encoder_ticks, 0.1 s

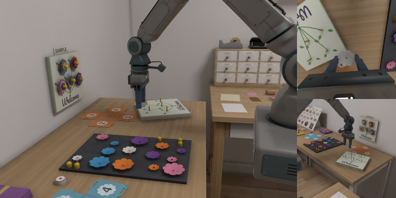R joints 1 38 -7 98 6 43 -20, 592 -55 877, 1 0 -100, -16 99 0, 52. Torso joints 501. Base. Camera 199 814 1175, 37 -89 -28, -93 -38 -2
2059,2482,1971,3168,2117,2541,1823,52,501,0,0,2048

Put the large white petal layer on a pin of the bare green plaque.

2128,2477,1973,3182,2114,2531,1756,52,501,0,0,2048
